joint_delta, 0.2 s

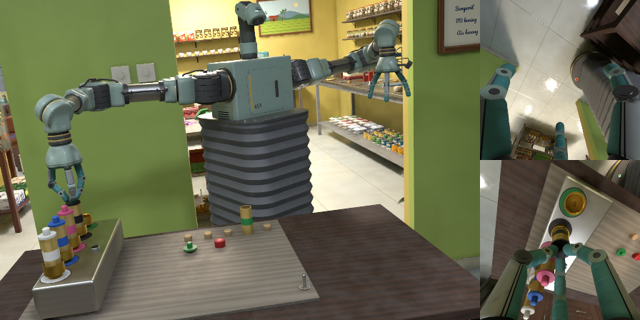R joints 82 114 -87 79 -119 105 58, 132 -746 216, 0 0 -100, 59 81 0, 10, tips 0 -12 146, 13 7 146, -11 7 146. L joints 114 87 -88 123 -131 144 -75, 304 439 338, 0 0 -100, 53 -85 0, 142, tips 0 82 147, 71 -41 147, -71 -41 147. Torso joints 422. Base. Camera 1388 -1049 561, -80 56 -23, 59 80 -10

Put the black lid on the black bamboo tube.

R500500502501498503515490t500499500i499500500m501500500 B500500500
